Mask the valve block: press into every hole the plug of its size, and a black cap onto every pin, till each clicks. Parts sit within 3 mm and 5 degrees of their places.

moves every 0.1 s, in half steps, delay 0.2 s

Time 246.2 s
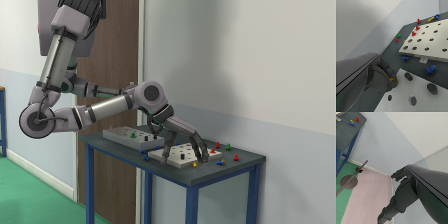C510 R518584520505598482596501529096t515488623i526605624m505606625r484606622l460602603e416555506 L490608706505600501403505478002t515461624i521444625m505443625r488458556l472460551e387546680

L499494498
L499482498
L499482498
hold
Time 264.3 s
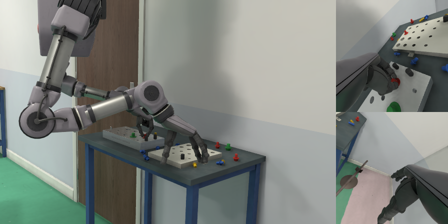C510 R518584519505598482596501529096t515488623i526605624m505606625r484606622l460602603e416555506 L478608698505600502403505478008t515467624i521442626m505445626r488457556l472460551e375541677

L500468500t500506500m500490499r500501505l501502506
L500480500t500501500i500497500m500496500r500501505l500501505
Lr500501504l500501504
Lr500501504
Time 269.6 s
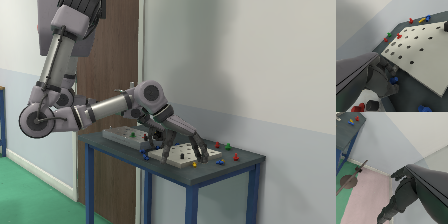C510 R518584519505598482596501529096t515488623i526605624m505606625r484606622l460602603e416555506 L494619680504600501407504463013t515473624i522434626m505456574r489460566l473463559e395559643

Lt500496500i500505500
Lt500496500
Lt500496500i500505500
Lt500496500i500505500
Lt500496500i500505500
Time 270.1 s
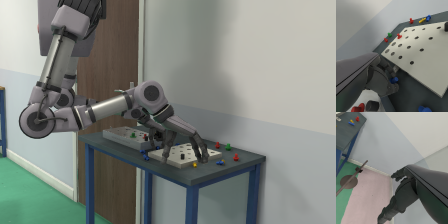C510 R518584519505598482596501529096t515488623i526605624m505606625r484606622l460602603e416555506 L494619680504600501407504463005t515469624i522440626m505456574r489460566l473463559e395559643

Lt500496500i500506500
Lt500498500i500503500
Lt501497499i500505498m500500499
Lt501492497i499509496m500500497r500499498l500499498
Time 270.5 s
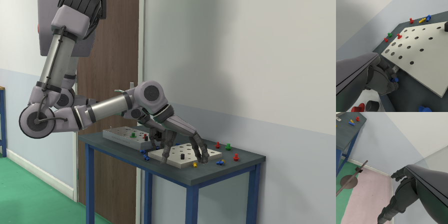C510 R518584519505598482596501529096t515488623i526605624m505606625r484606622l460602603e416555506 L495619680504600501407504463002t515467625i521443627m505456574r489460566l473463559e395559643

L498498501t501488496i499511495r500500497l500500497
L499480506497500499500m500500497r500500497
L496458512492502498500i499511496m500500497r500500497l500500498
L493432523485502498500t503489497m500500497r500500497l500500498
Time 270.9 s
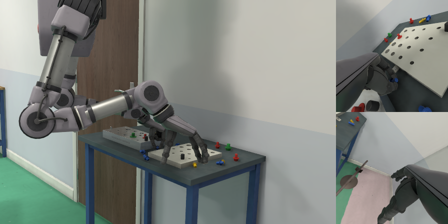C510 R518584519505598482596501529096t515488623i526605624m505606625r484606622l460602603e416555506 L494617680505600499407504463000t514465624i521445625m505456571r489460563l473463556e394559644

L488420534478504500500m500500497r500500497l500500498
L486426549467506497500
L479444561457508496500m500500497r500499497l500499498
L478464566453508497500
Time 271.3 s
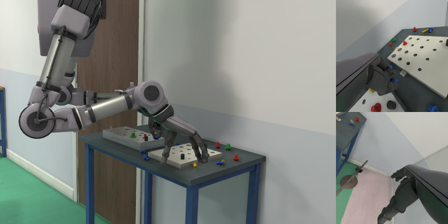C510 R518584519505598482596501529096t515488623i526605624m505606625r484606622l460602603e416555506 L492604686506599484406500465000t514465624i521445626m505456568r489460559l473462554e387553666

L479482563454506499500m500500497r500499498l500499498
L479492561455504500500
L481498560457504499500t503489497m500499498r500499499l500499498
L482502564458504498500
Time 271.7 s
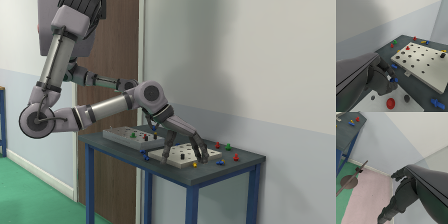C510 R518584519505598482596501529096t515488623i526605624m505606625r484606622l460602603e416555506 L488599697505589454405490471000t514465624i521445626m505456564r488459557l473461552e385529699

L483504563458504498500
L483512563460504500500
L483522563457506499500
L488532548463506498500
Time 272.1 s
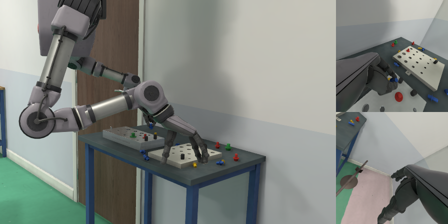C510 R518584519505598482596501529096t515488623i526605624m505606625r484606622l460602603e416555506 L484600710503569428404482479000t514465624i521444626m505455563r488458556l472461551e394522708

L495538525477504498500
L496536509491502501500
L497520502
L497508502501500502500
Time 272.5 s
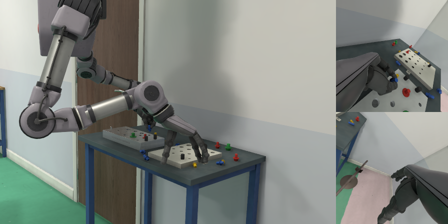C510 R518584519505598482596501529096t515488623i526605624m505606625r484606622l460602603e416555506 L482605715502557418403481484000t514465624i521444626m505455563r488458556l472461551e408532704

hold
L500500500
hold
hold
hold
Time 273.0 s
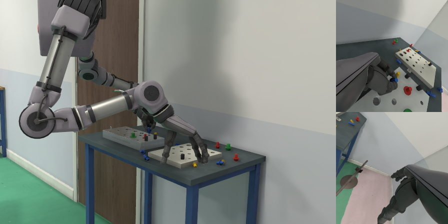C510 R518584519505598482596501529096t515488623i526605624m505606625r484606622l460602603e416555506 L482606715502558418403480484000t514465624i521444626m505455563r488458556l472461551e408533703

L502504499t504489497i499512495r500499499l500499500
L502508499
L502512499
L500516500
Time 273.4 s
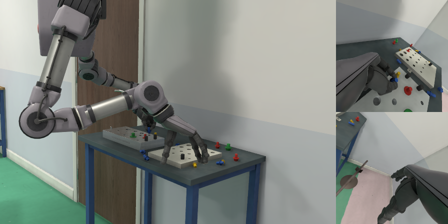C510 R518584519505598482596501529096t515488623i526605624m505606625r484606622l460602603e416555506 L482607715502558418403480484001t515465624i521445626m505455563r488457555l472460551e409533703

L500516500
L500512500
L500508500
hold
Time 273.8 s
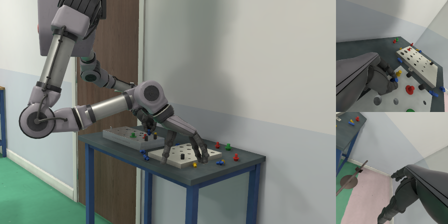C510 R518584519505598482596501529096t515488623i526605624m505606625r484606622l460602603e416555506 L482610715502558418403480484001t515466624i521445625m505455563r488457555l472460551e412535702

L500500500
hold
hold
hold
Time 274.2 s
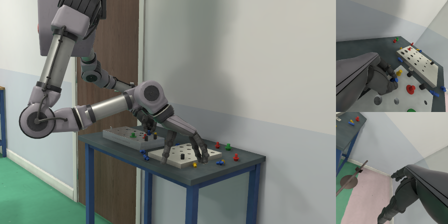C510 R518584519505598482596501529096t515488623i526605624m505606625r484606622l460602603e416555506 L482610715502558418403480484001t515466624i521445626m505455563r488457555l472460551e412535701

L501502502
L503502505
L503504505
L502504503
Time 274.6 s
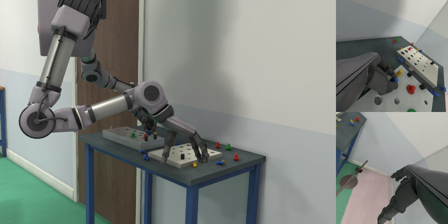C510 R518584519505598482596501529096t515488623i526605624m505606625r484606622l460602603e416555506 L482611715502558418403480484001t515466624i521445625m505455563r488457555l472460551e413535701

L501502502
hold
hold
L500502500t501494498i500505498
L500504500t500499500i500500501
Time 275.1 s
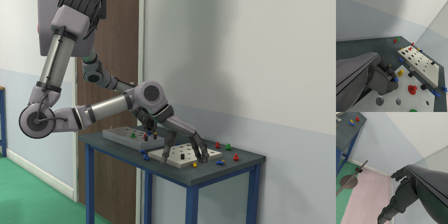C510 R518584519505598482596501529096t515488623i526605624m505606625r484606622l460602603e416555506 L483611716502558418403480484001t516466624i521445625m505455563r488457555l472460551e414535701

L502504499t500501500i500499500
L502504499
L500502500t500501500i500499499
L500496500t500501500
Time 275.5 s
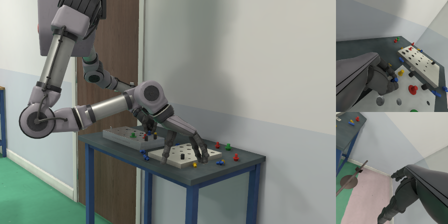C510 R518584519505598482596501529096t515488623i526605624m505606625r484606622l460602603e416555506 L483612716502558418403480484003t515468625i521443626m505455563r488457555l472460551e415536701

L501478502504506500500t500505500i500495500m500500501r500500501
L501464502509514499500t500507500i501492500m500501505r500502505l500501504
L503466501518528498500t500505500m500500506r500501505
L504478500528544496500t500501500m500500506r500501505l500501504
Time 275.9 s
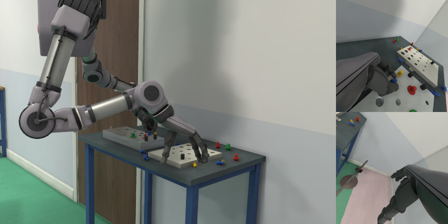C510 R518584519505598482596501529096t515488623i526605624m505606625r484606622l460602603e416555506 L483607716496561421402481490012t515473625i522437625m505456566r488458558l472460553e412534703

L506486498533552493500i500498500m500500505r500501505l500501504
L504492500534554490500m500501505r500501505l500501504
L502494499534556486500r500501504l500501503
L501492497533558481500l500501502
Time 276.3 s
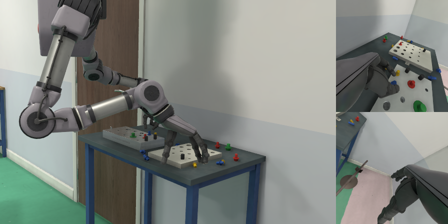C510 R518584519505598482596501529096t515488623i526605624m505606625r484606622l460602603e416555506 L483605717478576440403485517013t515473625i522434625m505456573r489459564l473461558e415534703

L501492497531558478500
L499494498527556476500
L497494499524556475500
L496494500522556472500
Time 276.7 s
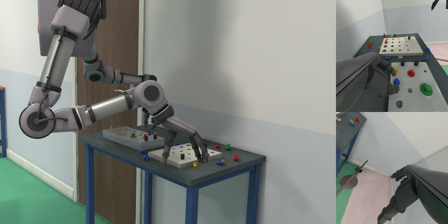C510 R518584519505598482596501529096t515488623i526605624m505606625r484606622l460602603e416555506 L483604718472591469415492553013t515473625i522434625m505457574r489460566l473462559e415535702

L496494500518554469500
L494496499514550470500
L496502500510542475500
L496508500507532481500
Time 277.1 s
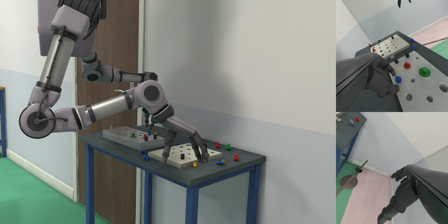C510 R518584519505598482596501529096t515488623i526605624m505606625r484606622l460602603e416555506 L482603718485599492441498581013t515473625i522434625m505457574r489460566l473462559e412534703

L497518499502516489500
L496526498
L497530495500500500500
L494532494
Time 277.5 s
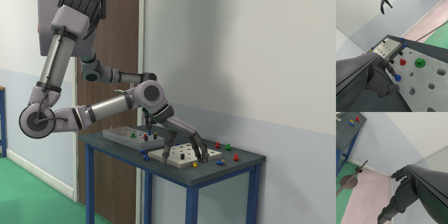C510 R518584519505598482596501529096t515488623i526605624m505606625r484606622l460602603e416555506 L482606719494600496453501588012t515473625i522435625m505457574r489460566l473462559e412535702

L492530495
Li500496503
L490528499
Li501494504
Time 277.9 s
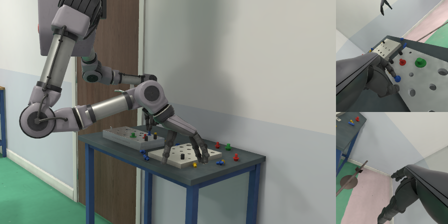C510 R518584520505598482596501529096t515488623i526605624m505606625r484606622l460602603e415555506 L482607718494600495454502589011t515473625i522438623m505457574r489460566l473462559e413535701

Li501493504
Li501492504
Li501491504
Li501490503
L492528498i501489503
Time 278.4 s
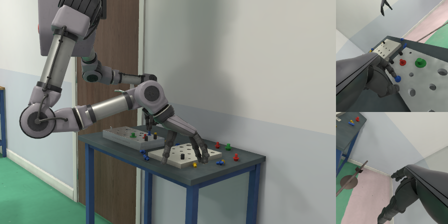C510 R518584520505598482596501529096t515488623i526605624m505606625r484606622l460602603e416555506 L482607718494600494454502589011t515473625i522438625m505457574r489460566l473462559e413535701

L491514496t499503500i501485502
L494496494504500502500t500507500i502480502
L507478486504508500500t500507500i502479501
L528464480508518495500i501493499
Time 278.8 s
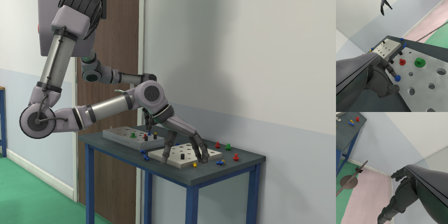C510 R518584520505598482596501529096t515488623i526605624m505606625r484606622l460602603e416556506 L481606718494600495454501589020t515476625i523426627m505457574r489460566l473462559e412535702

L552478469511534488500i500506498
L567506457511548484500i499509499
L575524447510554482500
L580524447510558479500
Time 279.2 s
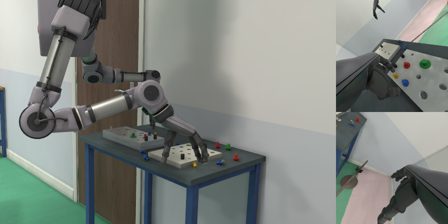C510 R518584519505598482596501529096t515488623i526605624m505606625r484606622l460602603e416556506 L490603712501600502474498597025t515481625i523424626m505457574r489460566l473462559e418539698

L578524450508556479500
L579526452507556477500
L574526455503552479500
L563524462503546482500
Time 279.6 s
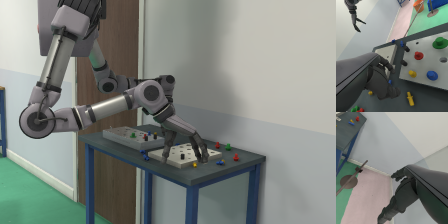C510 R518584519505598481596501529096t515488623i526605624m505606625r484606622l460602603e416555507 L509608701521598503518493598024t515481625i523426626m505457574r489460566l473462559e438546684

L544526472500532486500
L525528484500520493500
L508520495501508497500
hold
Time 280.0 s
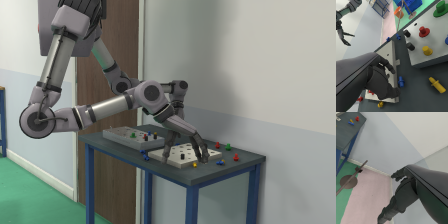C510 R518584519505598482596501529096t515488623i526605624m505606625r484606622l460602603e416555506 L517613695528596498537491592024t515481625i523426626m505457574r489460566l473462559e451546677

hold
L499500498
hold
hold
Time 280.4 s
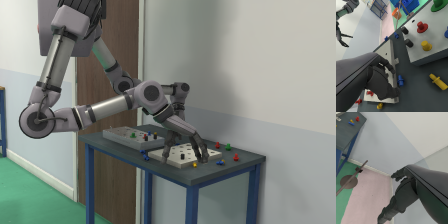C510 R518584519505598482596501529096t515488623i526605624m505606625r484606622l460602603e416555506 L518614695529596498538490592024t515481625i523426626m505457574r489460566l473462559e452545676

hold
L500514500
L500524500
L500528500
L500524500
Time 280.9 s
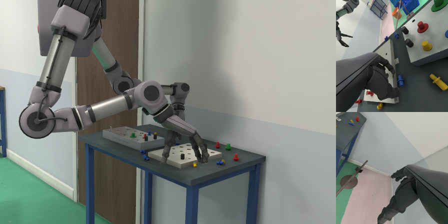C510 R518584519505598482596501529096t515488623i526605624m505606625r484606622l460602603e416555506 L518616695529596498538491592024t515481625i523426626m505457574r489460566l473462559e453545675

L500516500
hold
hold
Lt500499500i500503500
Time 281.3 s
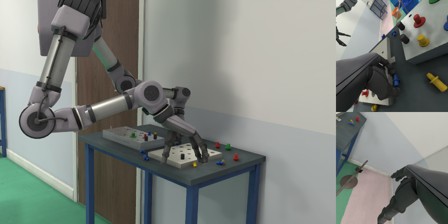C510 R518584519505598482596501529096t515488623i526605624m505606625r484606622l460602603e416555506 L518620695529596498538491592024t515481625i523426626m505457574r489460566l473462559e455544675

Lt500495500i499506500
Li499506500
Lt500495500i499507500
Lt500495500i499507500
Lt500497499i500504499
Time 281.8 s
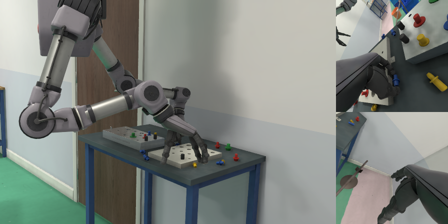C510 R518584519505598482596501529096t515488623i526605624m505606625r484606622l460602603e416555506 L518620695529596498538491592018t515477625i522432626m505457574r489460566l473462559e455544675

Lt501493498i500507497m500500499r500500499l500500499
Lt501488497i499511496m500500497r500500497l500500497
L500496500500498500500t501487497
L500480504500494500500i499511497m500500497r500500497l500500497
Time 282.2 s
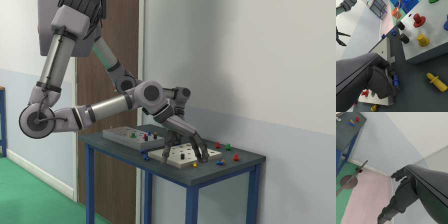C510 R518584519505598482596501529096t515488623i526605624m505606625r484606622l460602603e416555506 L518620695529596498538491592016t514476624i522434625m505456573r489460565l473462558e455544675

L500466514500488500500t503488497m500500497r500500497l500500498
L500470533500472500500m500500497l500500498
L501482549500456500500m500500497r500500497l500500498
L500496559500446500500
